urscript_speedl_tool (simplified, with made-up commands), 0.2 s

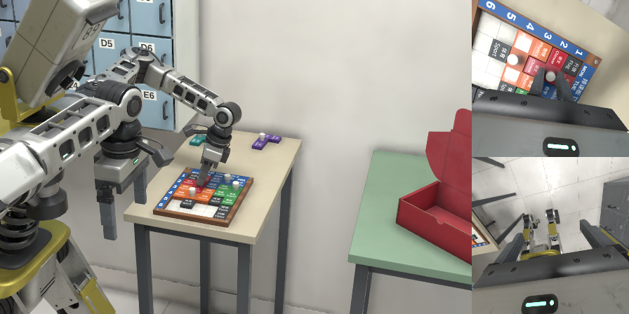R -178 599 952, 0 100 0, -29 0 -96, 110. L -80 875 1582, -34 94 2, 6 0 100, 23. Base. Camera 1709, 1 45 89, 100 -2 0

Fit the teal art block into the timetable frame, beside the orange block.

right: speedl(in_tool([0.000, 0.000, 0.000, 0.00, 0.00, 0.00]), a=5)
right: rq_move(0)
left: speedl(in_tool([0.003, 0.000, -0.012, 0.00, 0.00, 0.00]), a=5)
left: rq_move(183)
set_base([0.000, 0.000, 0.00])
